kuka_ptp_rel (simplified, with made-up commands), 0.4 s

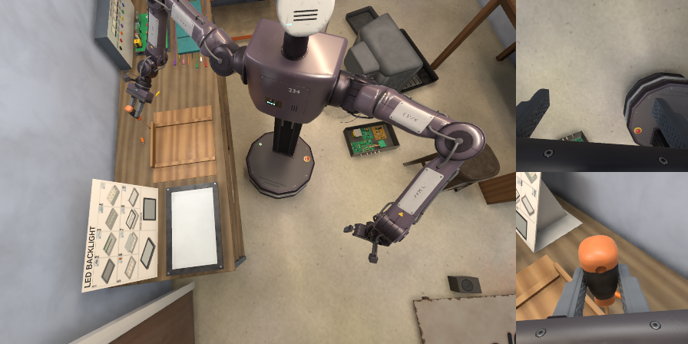R joints 40 123 -116 100 43 14 -79, 256 -679 976, 85 -19 -50, -22 -97 -2, 32. L joints -49 121 14 95 -49 17 119, 436 451 900, 0 0 -100, 0 -100 0, 110. Torso joints 762. Base. Camera 596 92 1903, -26 -13 -96, -34 94 -3

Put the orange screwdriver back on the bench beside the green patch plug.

R: PTP_REL {A1 0.09, A2 -0.17, A3 -0.07, A4 -0.25, A5 0.00, A6 0.06, A7 0.11}
R: GRIP(0.0)
L: PTP_REL {A1 0.07, A2 0.05, A3 0.03, A4 0.12, A5 -0.07, A6 -0.06, A7 0.11}
SET_base({forward -15.4, left -15.5, turn_left -2.53})
